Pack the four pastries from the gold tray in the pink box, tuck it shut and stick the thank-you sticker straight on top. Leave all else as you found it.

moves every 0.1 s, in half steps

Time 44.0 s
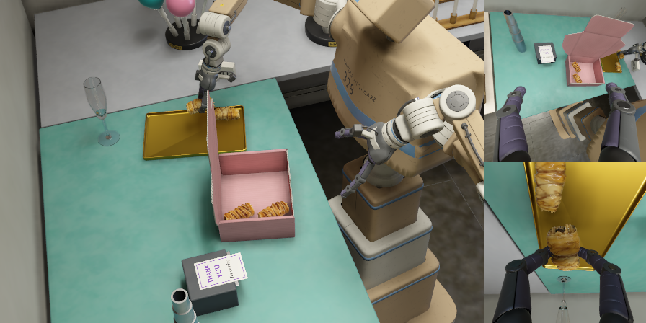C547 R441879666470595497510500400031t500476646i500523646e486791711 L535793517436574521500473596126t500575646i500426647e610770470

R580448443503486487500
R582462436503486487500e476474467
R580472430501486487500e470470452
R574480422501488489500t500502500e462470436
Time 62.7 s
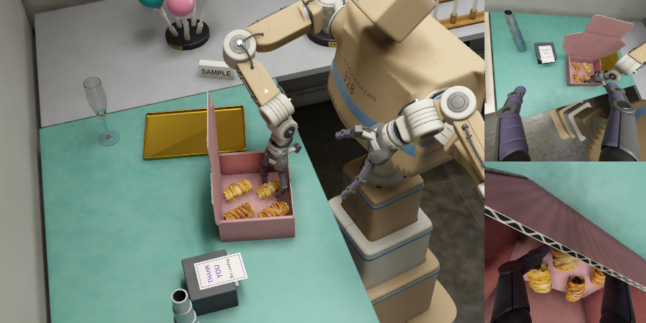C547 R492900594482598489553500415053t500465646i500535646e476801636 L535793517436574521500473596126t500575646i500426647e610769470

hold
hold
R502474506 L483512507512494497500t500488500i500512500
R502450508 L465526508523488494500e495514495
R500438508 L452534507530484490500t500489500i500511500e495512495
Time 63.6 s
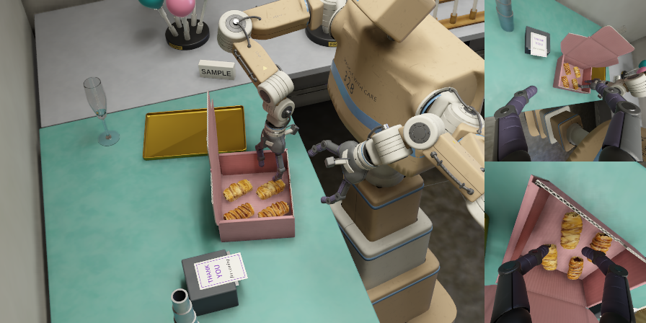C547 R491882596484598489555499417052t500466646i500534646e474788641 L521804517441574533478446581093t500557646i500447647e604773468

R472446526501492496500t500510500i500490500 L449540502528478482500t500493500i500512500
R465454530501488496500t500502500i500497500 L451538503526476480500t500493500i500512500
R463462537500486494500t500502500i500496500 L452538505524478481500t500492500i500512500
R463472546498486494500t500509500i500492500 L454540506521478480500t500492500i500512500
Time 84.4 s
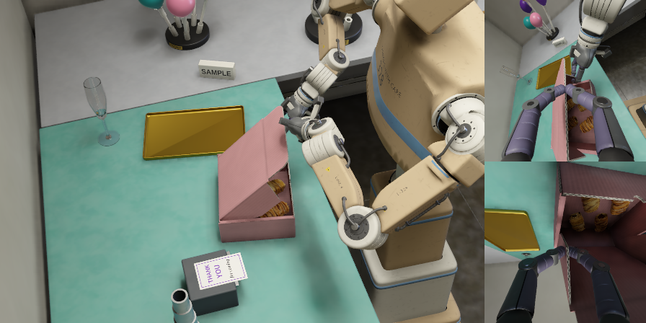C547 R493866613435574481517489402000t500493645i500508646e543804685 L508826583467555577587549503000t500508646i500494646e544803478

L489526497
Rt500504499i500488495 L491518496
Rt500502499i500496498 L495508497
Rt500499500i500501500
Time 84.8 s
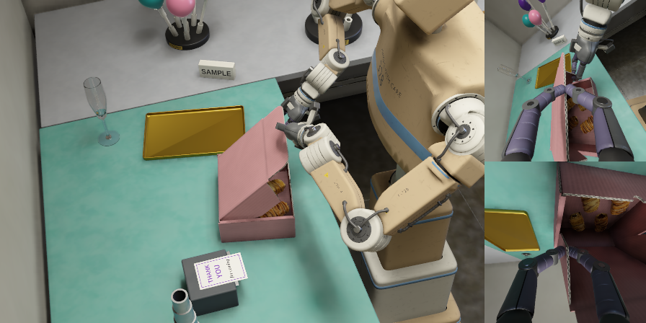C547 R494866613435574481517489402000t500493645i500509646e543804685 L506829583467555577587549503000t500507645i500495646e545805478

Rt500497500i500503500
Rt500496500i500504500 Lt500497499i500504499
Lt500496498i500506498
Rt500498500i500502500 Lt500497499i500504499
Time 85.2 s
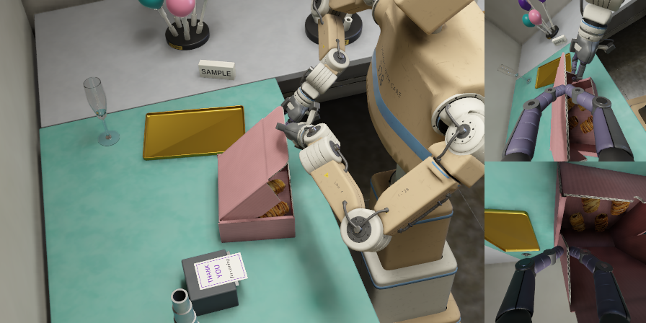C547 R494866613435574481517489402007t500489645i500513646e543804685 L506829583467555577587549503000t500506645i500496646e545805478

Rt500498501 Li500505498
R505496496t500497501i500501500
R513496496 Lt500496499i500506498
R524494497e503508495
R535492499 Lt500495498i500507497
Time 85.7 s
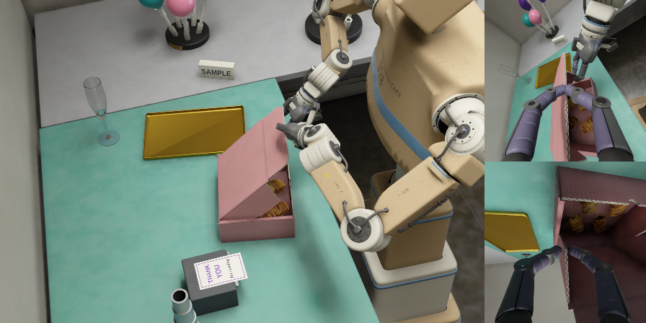C547 R496865613435574481517489402011t500486646i500514646e544805684 L506829583467555577587549503000t500506646i500496646e545805478

R536494503502498501500t500501500i500499500
R520508513511488503500t500504499i500494498
R501520520518478503500t500503500i500496500
R490528525522472504500t500502499i500496499 L502498499
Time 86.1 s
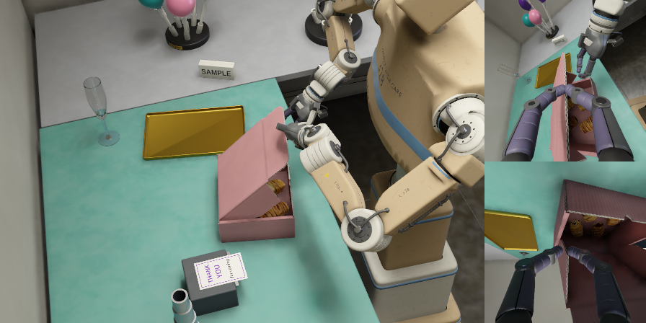C547 R499867615436574480525496403005t500489645i500510646e546804686 L506829583467555577587549503000t500506646i500496646e545805478

R490528525523470502500t500501501i500500501
R490524525523470502500t500503499i500496499
R488522524521468502500t500499501i500501501
R487520520522468504500t500499500
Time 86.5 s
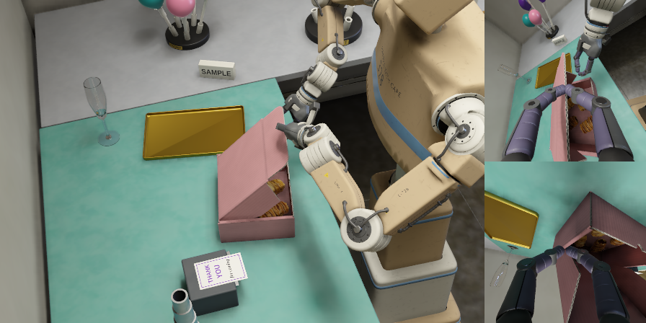C547 R496874621439576479547513412001t500491645i500508646e543797690 L506829583467555577587549503000t500506646i500496646e545805478

R486518518522470504500i500502501
R486516516522470504500
R484514517522468504500 Lt500494498i500508497
R483512513521468502500 Lt500495498i500507497
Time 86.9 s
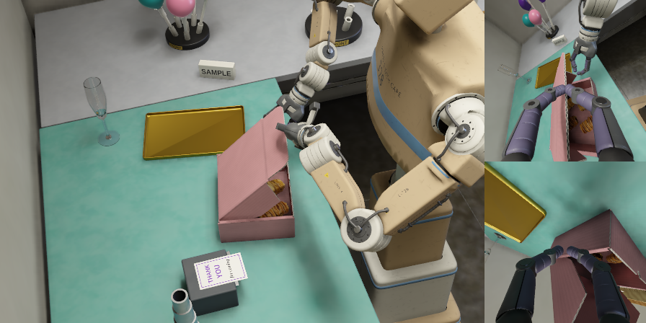C547 R492878625441577477564528429004t500489646i500510647e542793691 L506829583467555577587549503000t500506645i500496646e545805478

R482508509519470503500 Li500507497
R479506508520468505500
R479504506520468505500
R476502504520468505500
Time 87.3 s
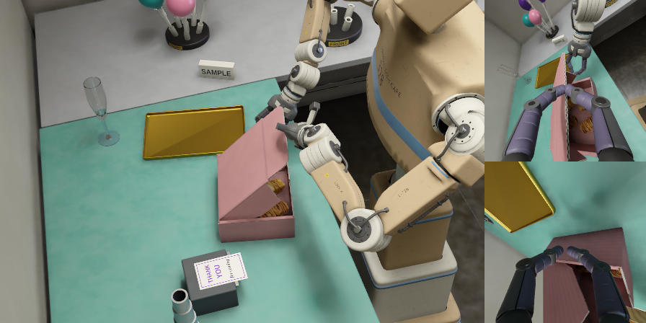C547 R487880627444579475578539451004t500489646i500510647e539791691 L506829583467555577587549503000t500506646i500496646e545805478

R475498501520468505500e475486492
R475496499520468505500
R474494495520468505500 Lt500495498i500508497
R473492493519468503500 Li500507497
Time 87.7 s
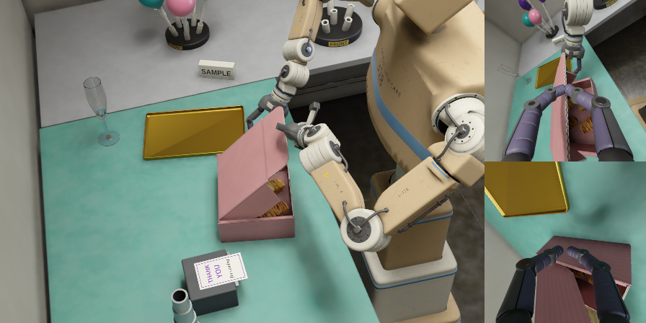C547 R482880627447581474585548477004t500489646i500510647e534789689 L506829583467555577587549503000t500506646i500495646e545805478

R471488491519468503500
R468486490520468505500 Li500507497
R468486488520468505500
R467486486518468503500
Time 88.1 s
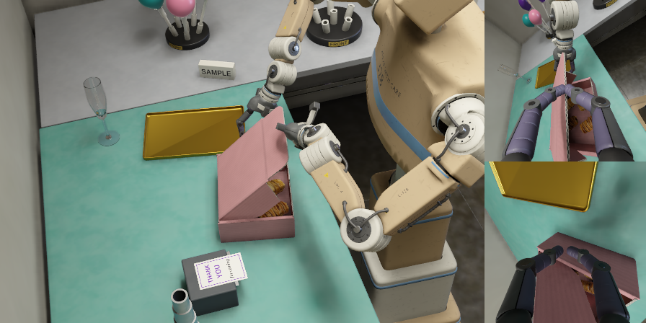C547 R474879625451583474585552505004t500489646i500510647e529787686 L506829583467555577587549503000t500505646i500496646e545805478

R465486485518466503500
R463484485518466503500
R465484485518466503500
R463486485516466506500
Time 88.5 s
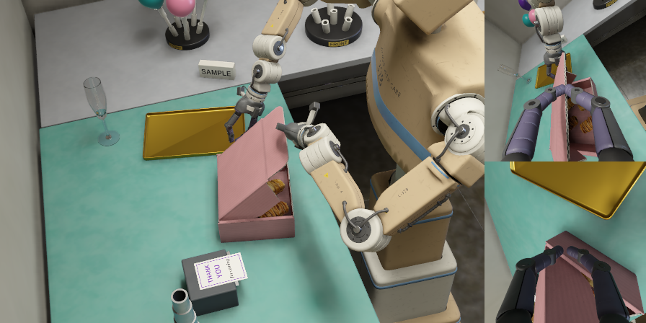C547 R466876622456585472579552533004t500489646i500510647e523785681 L506829583467555577587549503000t500506646i500495646e545805478

R462486483516466506500
R462486482516468506500 Li500508496
R463488479516468506500
R465492479514466505500
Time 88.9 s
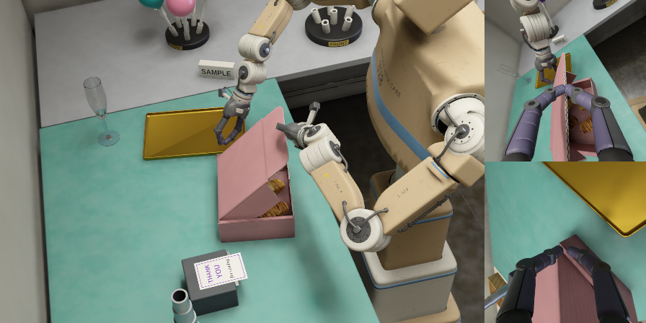C547 R458874619459587472565549557004t500489646i500510647e517783675 L506829583467555577587549503000t500506646i500495646e545805478

R466492476514464505500
R470494473514466506500
R471498471514466506500
R476502467512464507500
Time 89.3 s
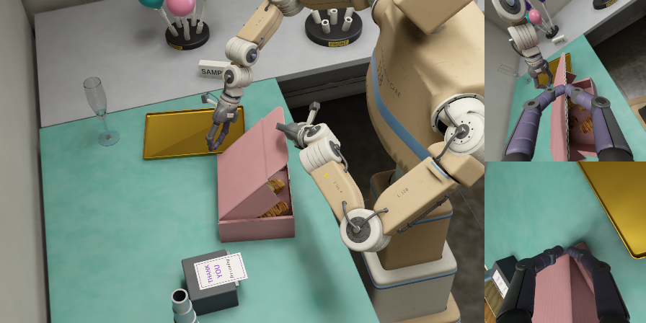C547 R450874613463588470545545577004t500489646i500510647e511782666 L506829583467555577587549503000t500505646i500495646e545805478

R479504462510464508500
R486510456510464508500
R492512450508464508500
R500514446509466510500
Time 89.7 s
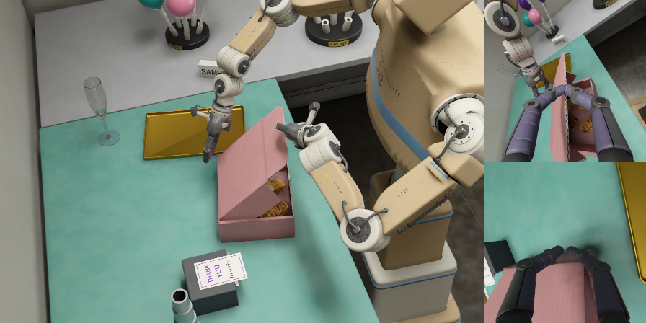C547 R447877604467589467520540589004t500489646i500510647e507783655 L506829583467555577587549503000t500505646i500495646e545805478

R505518443507466511500
R511520435505466511500
R520520430505466511500
R524516437503472512500
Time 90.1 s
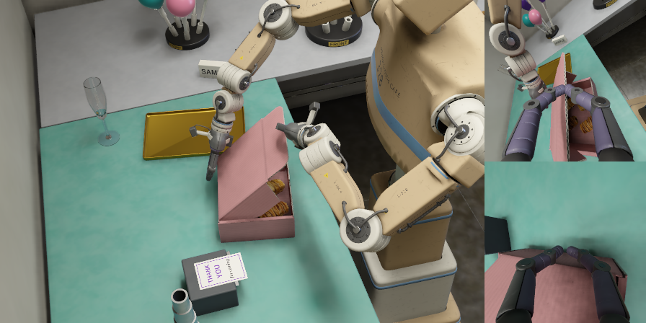C547 R448882590470588463493537593004t500489646i500510647e506786644 L506829583467555577587549503000t500506646i500495646e545805478

R521512449501478510500
R515506471502488506500
R508500490
hold
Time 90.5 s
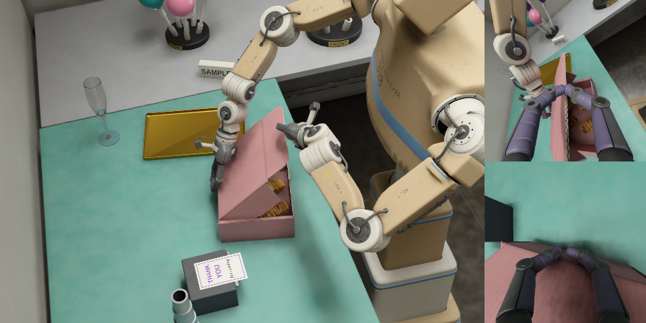C547 R451884583469587461482535592004t500489646i500510647e506788640 L506829583467555577587549503000t500506646i500495646e545805478

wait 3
R504496501 L502498499
hold
L502498501
hold
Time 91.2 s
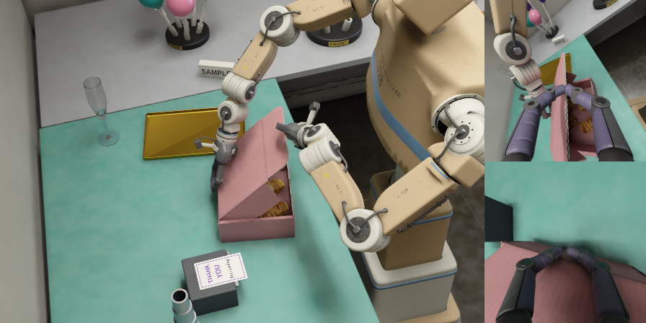C547 R451884583469587461482535592004t500489646i500510647e506788640 L506829583467555577587549503000t500505646i500495646e545805479

hold
hold
R508496500
R511496501 L504500499
L511506501501500504500
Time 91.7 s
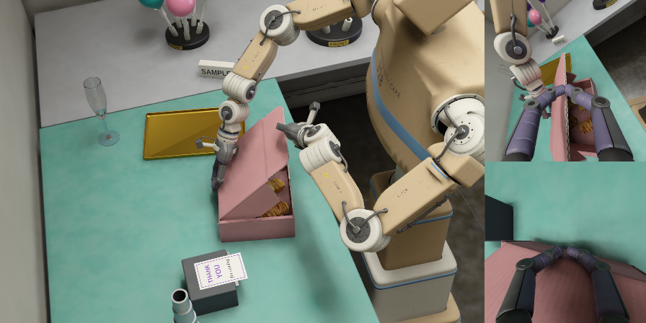C547 R452884584469587461482535592004t500489646i500510647e506787641 L506830584467555577587549503000t500506646i500495646e545805479

R506496500 L517514502500498508500
Rt500501500 L523520500499498511500
L525524499499500511500
L522528498501500510500
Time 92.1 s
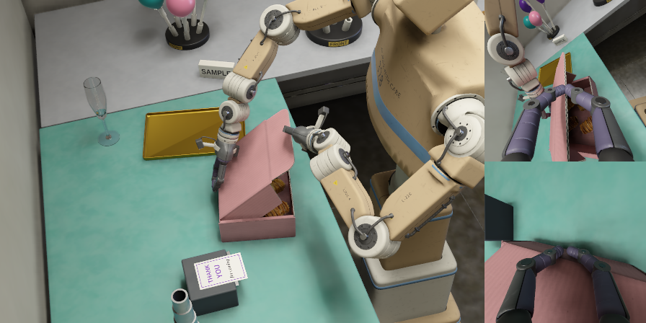C547 R452884584469587461482535592004t500490646i500510647e506787641 L510834584463552577583555503000t500505646i500496646e550810478

L522530498501500510500
L520534499499500511500
L520538499498500509500
L516542498498498509500
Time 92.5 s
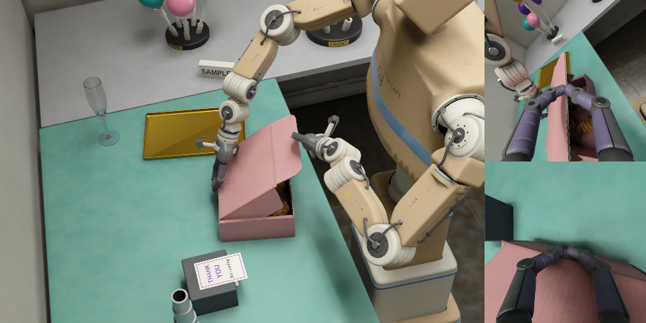C547 R452884584469587461482535592004t500490646i500511647e506787641 L514840584460550577580560503000t500506646i500496646e558816476

L512546499498498509500e530518496
Ri500499499 L506550498500498508500
L499554496500498508500
Rt500499501 L488556495499498511500
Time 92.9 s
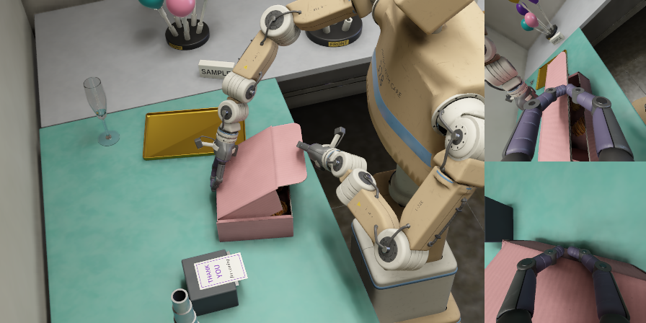C547 R451883584469587461482535592004t500490646i500511647e506787641 L517849585458548577577564503000t500507646i500497645e565820476

L478558496497498511500i500506498
Ri500498500 L472556497499498511500
Ri500498500 L466552497499498513500
Rt500499500 L453546496500498515500t500492497i500508497
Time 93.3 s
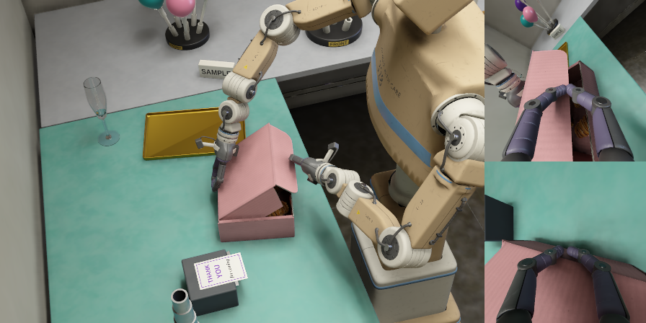C547 R452884584469587461482535592004t500490647i500510647e506787641 L510863584453544576571571503000t500508647i500497646e567823479

Rt500499500 L445536496500500515500t500491496i500510496
L449520495499500513500t500489495i500511495
L458508497499498511500i500512494
L477502498t500488494i500513493
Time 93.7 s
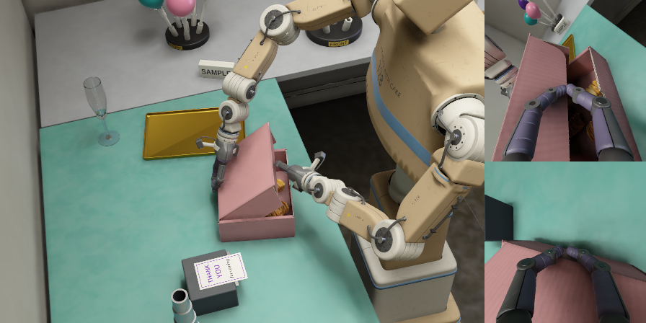C547 R452884584469587461482535592004t500489646i500510647e506787641 L500867583449540576564577503000t500508647i500497646e564822484

L498498499i500512494
L526490497500500492500t500496497i500504497e496496487
L549480497501500481500t500509499i500489500
Rt500500499 L562466498502500477500t500519500i500478501
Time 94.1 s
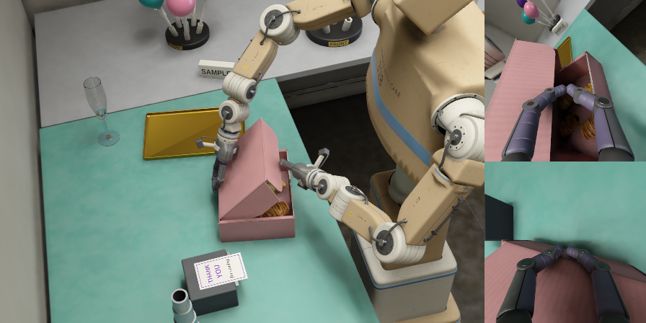C547 R452884584470587461482535592003t500489646i500509646e506787641 L506865583452544576571571503001t500511645i500493645e565822481

L564454499501502475500t500519500i500477501
L558442501499502475500i500479501
Ri500501500 L550436501500500477500t500504500i500486500
L544442500501500481500i500491500
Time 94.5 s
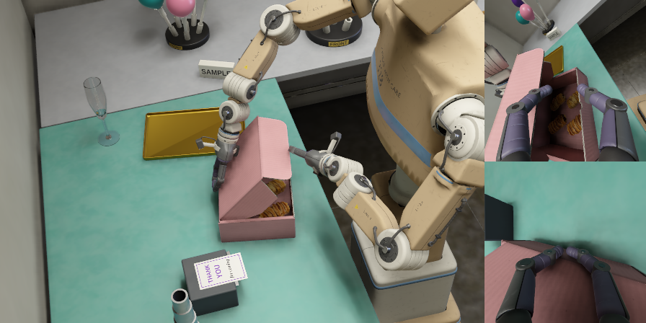C547 R452884584470587461482535592003t500489646i500509646e506787641 L516855583460551576581559503040t500528646i500471646e565821476

L536452503502502485500i500500501
L523470502i500504500
Li500506500
Rt500500501
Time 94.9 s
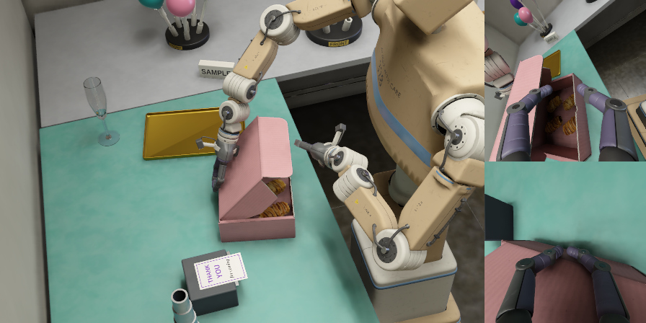C547 R452884584470587461482535592004t500489646i500510646e506787641 L521848584464553577584553503039t500527646i500471647e564820475

hold
L499494498
L486478495498500499500e470480498
L471458491497500497500e450466499
L450442491498502494500e437452503
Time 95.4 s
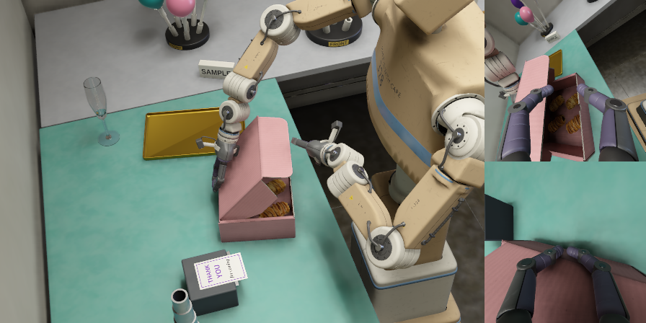C547 R452884584469587461482535592004t500489646i500510646e506787641 L517844583464554576585553503037t500527646i500473647e559816475

Rt500501500 L431434490500502494500e429442507
L416438490500502494500
L414458490500502494500
L431494492501500496500
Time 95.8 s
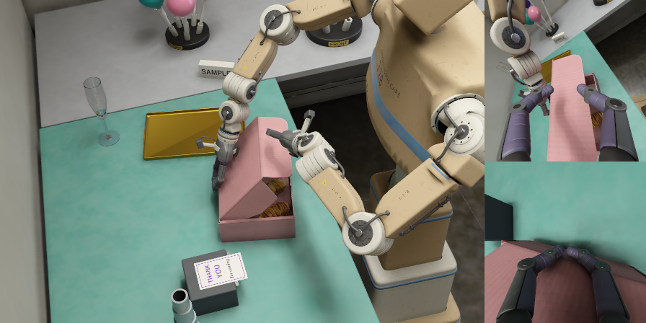C547 R452884584470587461482535592003t500490646i500510646e506787641 L500833580468555577587548502037t500527646i500473647e545804477

L457528495
L487544497501500502500
L510546497500500508500
Rt500499499 L522548498500498515500
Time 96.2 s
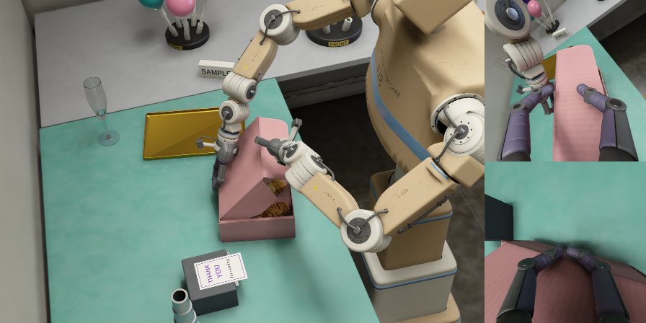C547 R452884584470587461482535592003t500490646i500510646e506787642 L494840580468555577587548502037t500527646i500473647e547807479

L524550497499498519500
L522552498500500523500
L520552499501500527500t500501500
L515550500500500531500e539530500
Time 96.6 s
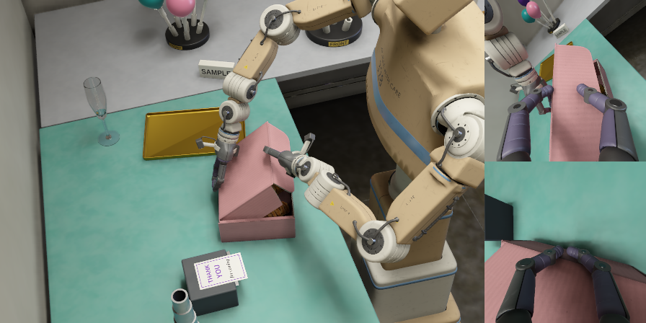C547 R452884584469587461482535592004t500489645i500510646e506787641 L499851580460550577580560502037t500527646i500473646e557815477

L508546500499498534500
Rt500500501 L504534499498498532500
L503524497499500525500
L501512498500500515500
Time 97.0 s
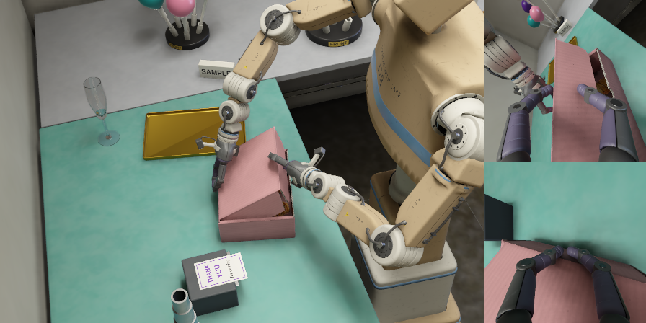C547 R452884584469587461482535592004t500489646i500510647e506787641 L500860580450540577563578501037t500527646i500473647e563820478

hold
hold
hold
L508516500501500510500
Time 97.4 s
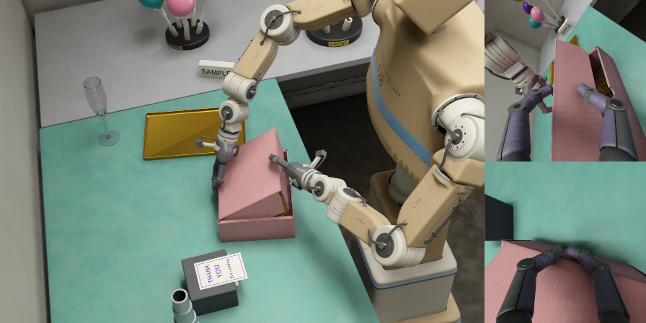C547 R452884584470587461482535592004t500489646i500510647e506787641 L500860580448539577561579501037t500527646i500473647e564820478

L516534500499500519500
L521540500500498516500
L518534499
L516524500500500492500i500501500
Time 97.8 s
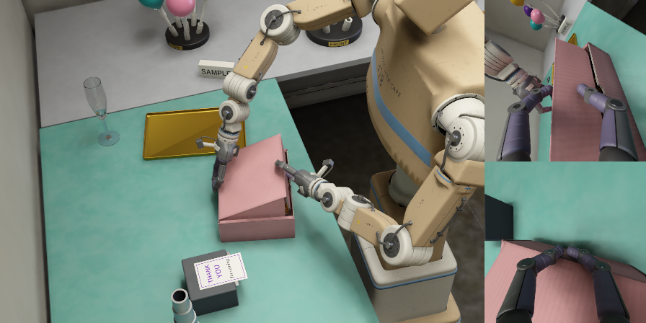C547 R452884584469587461482535592004t500489646i500510647e506787641 L503868580445533576553585502038t500527646i500472647e569824481

L515514500499500475500t500500501
L515514500501500466500i500502500
L516520500501500465500i500503500
L516532500500500471500t500500499
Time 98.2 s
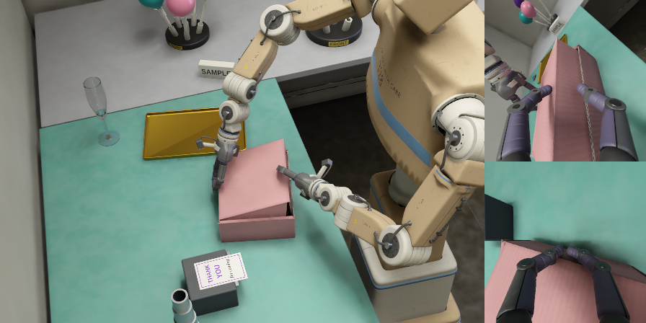C547 R452884584470587461482535592004t500489646i500510647e506787641 L506873580453544576570571502039t500527647i500472647e568823481

Rt500500499 L517542502500500484500t500500499e489500513
L515546500500502492500i500504499e495502518
L510540499e500504521
L506534498
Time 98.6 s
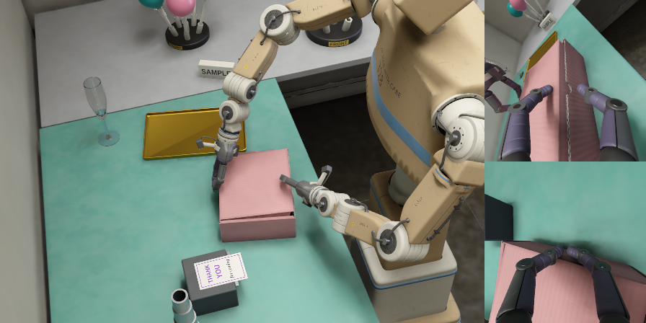C547 R452884584470587461482535592004t500489645i500510647e506787641 L508882580457548577576565502038t500527646i500473647e567824484

Rt500500501 L506528498
L504514499
hold
Li500505499
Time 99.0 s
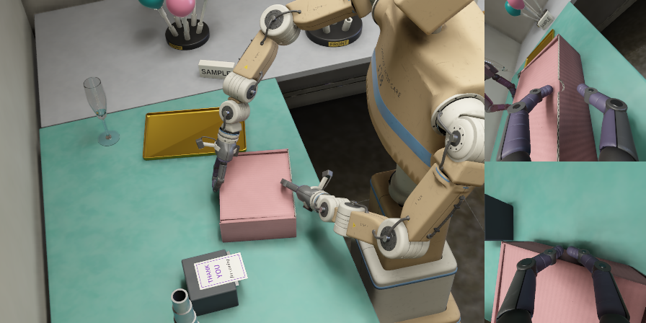C547 R452884584469587461482535592004t500489646i500510647e506787641 L509886580457547577575566502039t500527646i500472647e568825486

L502500499
R502492499 L503496497t500496500i500502500
R502474499 L508476492500498500500i500501500
R505454503t500498500i500502500 L509452481500496500500t500496500i500501500
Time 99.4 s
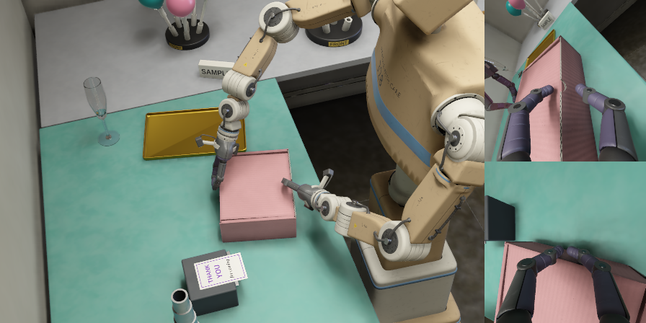C547 R452880584469587461482535592004t500489646i500510647e505786642 L510883579456548576576565502034t500524646i500473647e569825485

R518446514 L497438453499494502500t500496500i500499500
R532452526498500501500 L480440427498492507500t500499500i500503500
R542468540 L466452414496488507500t500496499i500509498e500474432
R551486548t500498500i500502500 L455466411496486509500t500498500i500505500e498474440
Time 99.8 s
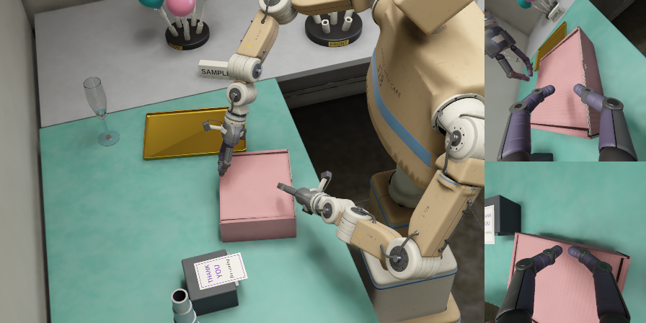C547 R458873589469586460482536592008t500487646i500512647e506779655 L505873566450548572573568505029t500522646i500476646e570821470

R551494550498498499500e518486559 L450476408495486512500i500504500
R551496550 L449482406493486512500
R545494542 L450496408493484512500t500495499i500507498
R538496533 L450510410492484515500t500499500i500502500
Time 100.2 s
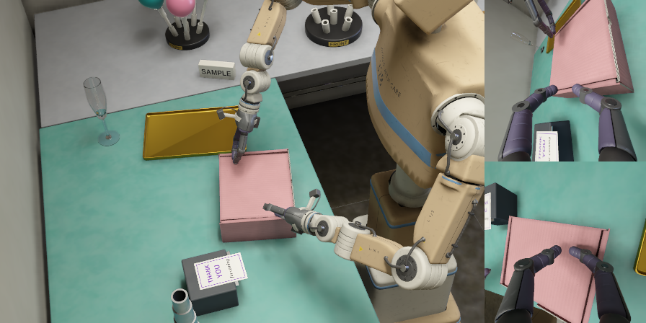C547 R469872600470586459482537591011t500486646i500514647e510777667 L493870543437546563565575510019t500518645i500482646e572817461

R522498519 L454524407490484517500t500495499i500507498
L458534410493486519500t500502501i500498501
L462540407493486519500
R501496498 L465536412493488519500
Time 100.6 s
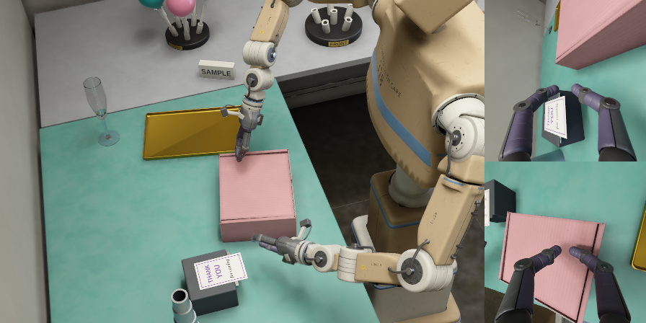C547 R470872602470586459482537591011t500486646i500514647e512777670 L483878523426541553554584511020t500518646i500482646e574817460

L474526428494490516500t500502500
R502496499498500501500 L482514451495492514500
L493506473
L500500492
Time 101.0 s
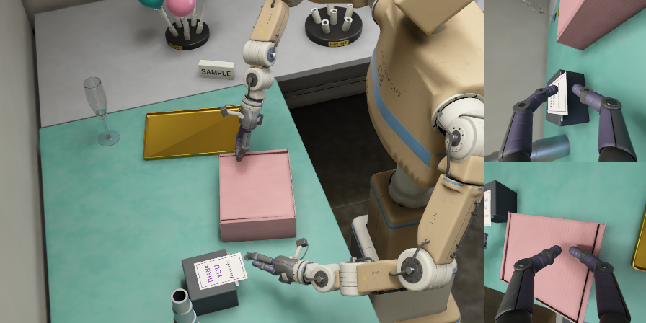C547 R470872602470586458482538591011t500486646i500514647e512777670 L479881514421536549546588511022t500520646i500481646e575818462

hold
hold
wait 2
L501498502
hold
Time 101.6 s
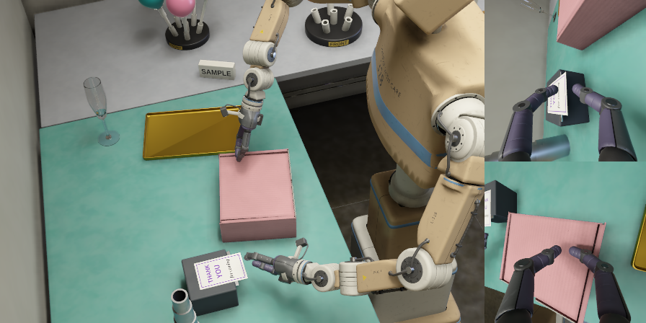C547 R470872602470586458482538591011t500486646i500514647e512777670 L479881514421536549547588511022t500520646i500481646e575819462

hold
hold
L489506497t500498500i500502500
L473516493t500495499i500508498
L467514493t500499500i500501500
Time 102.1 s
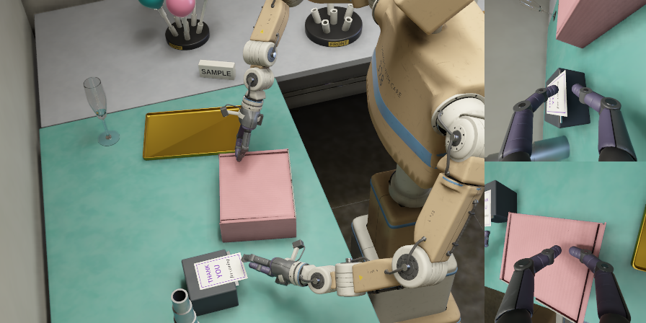C547 R470872602470586458482538591011t500486646i500514647e512777670 L476883513421536549546588511019t500518646i500483646e572819465

L471506493t500495499i500507498
L482500495t500499500i500500501
Lt500496499i500505499
L504496499t500502501i500497501
